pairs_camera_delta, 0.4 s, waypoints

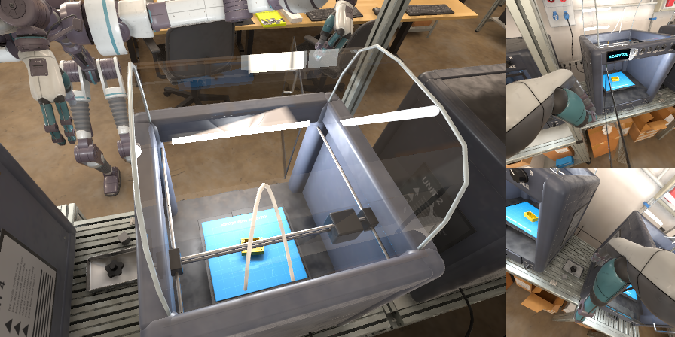R -478 -132 777, -9 59 80, 26 79 -56, 119, tips 21 -14 152, 30 130 154, 6 130 155. L 222 -382 996, -50 66 56, -30 -74 61, 0, tips 22 -47 154, 25 -65 155, 9 -54 93. Camera 1023, 9 -59 -80

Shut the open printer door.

R: position x=+0 y=-1 z=+0 | L: position x=-26 y=+35 z=+46 rotation rx=+0.1 ry=+0.1 rz=-0.1 thumb thumb_x=+0 thumb_y=-5 thumb_z=-1 index index_x=+0 index_y=+4 index_z=-1 middle middle_x=+0 middle_y=+0 middle_z=-4
